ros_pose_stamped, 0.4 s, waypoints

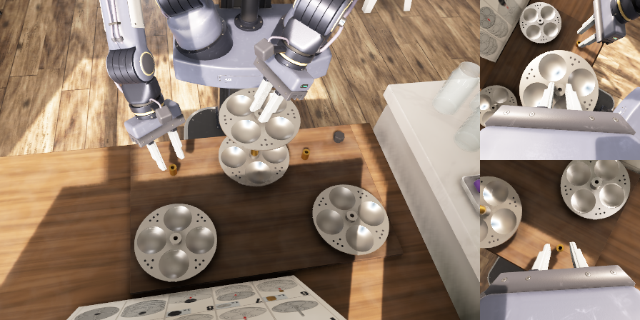R 481 -233 68, 35 24 -91, 59 -81 1, 38. L 464 -41 197, 18 -37 -91, -90 -44 0, 22. Base. Camera 959 -162 754, -56 10 -82, 10 99 6
right_pose: {position: {x: 0.4808, y: -0.2334, z: 0.0675}, orientation: {x: -0.929, y: -0.301, z: -0.207, w: 0.064}}
right_gripper: {position: 0.0383}
left_pose: {position: {x: 0.4645, y: -0.0411, z: 0.1966}, orientation: {x: 0.830, y: -0.517, z: 0.178, w: 0.111}}
left_gripper: {position: 0.0219}
base: {forward: 0.0000, left: 0.0000, turn_left: 0.000}

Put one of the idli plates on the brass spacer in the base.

right_pose: {position: {x: 0.4807, y: -0.2334, z: 0.0676}, orientation: {x: -0.929, y: -0.301, z: -0.207, w: 0.064}}
left_pose: {position: {x: 0.4647, y: -0.0411, z: 0.1905}, orientation: {x: 0.831, y: -0.513, z: 0.182, w: 0.112}}
left_gripper: {position: 0.0139}
base: {forward: 0.0000, left: 0.0001, turn_left: 0.000}
